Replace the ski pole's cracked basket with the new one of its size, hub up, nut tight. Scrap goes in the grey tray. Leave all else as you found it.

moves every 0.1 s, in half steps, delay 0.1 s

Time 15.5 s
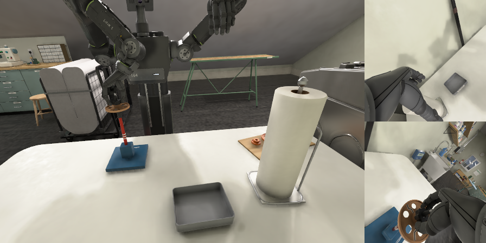C527 R436552405500600500404499472028t513517604i520559606m505557606r492534555l482533550e407461440 L525496392500600500496500600081t513510603i518411604m503410605r489410602l476412586e559466481

R498498501500440500500t500512498i500495499
R497498503501404498500i499494499l501500498
R497498503501378498500t500511498m500496499r500500498l501500498e396502496
R497498503501360498500t500512497i499493498m500495498r500500498e362518491
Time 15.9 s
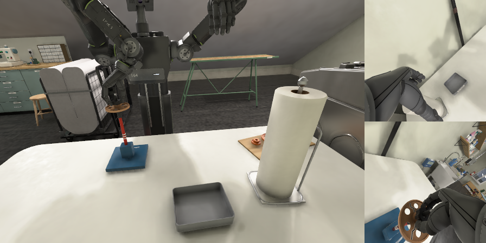C527 R436552404500600500416500446025t513520604i520558605m505556605r492534553l482533548e403459441 L526496392500600500496500600081t513510603i518411604m503410605r489410602l476412586e559466481

R497498503501352498500t500514497m500494498r500500498l500500498e338540489
R499498504499348498500i500492498r500500498l500500498e319568490
R498498506499346498500r500500498e311596496
R497498505499346498500t499513496r500500498l500501498e318612508
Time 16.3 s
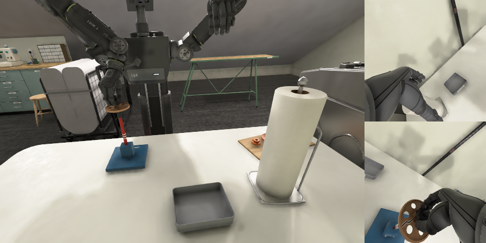C527 R436552404500600501480501402025t514520604i520558605m505556605r492534551l482533546e380464440 L525496392500600500496500600081t513510603i518411604m503410605r489410602l476412586e559466481

R495498503497348497500e348608520
R495498503497358497500
R498498501497368497500t500511497i498491498m500492497r500501499l500501499e423582511
R498498501497372495500e440608493
